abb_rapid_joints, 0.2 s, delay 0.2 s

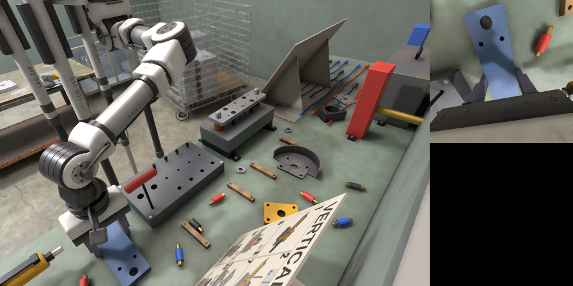R joints 14 95 106 78 81 75 -74, 614 -474 863, 0 -1 -100, -28 -96 1, 58. Torso joints 668. Base. Camera 966 -596 1343, -41 67 -62, 87 48 -5
MoveAbsJ [14.0,95.0,105.8,77.9,81.3,74.8,-73.8], vmax, fine, tool0;
g_MoveTo 57.9;
Set_torso [668.2];
Set_base [0.0,0.0,0.0];

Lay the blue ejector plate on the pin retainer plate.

MoveAbsJ [13.4,97.1,104.3,78.9,79.9,76.6,-74.1], vmax, fine, tool0;
g_MoveTo 44.5;
